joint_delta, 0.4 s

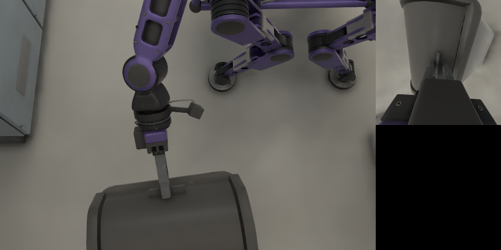R joints -40 118 44 24 27 26 -19, 363 621 452, -10 76 -65, 8 -64 -76, 22. Torso joints 50. Camera 303 755 1246, 2 -32 -95, -100 1 -2

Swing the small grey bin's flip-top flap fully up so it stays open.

R502500506502490499503478
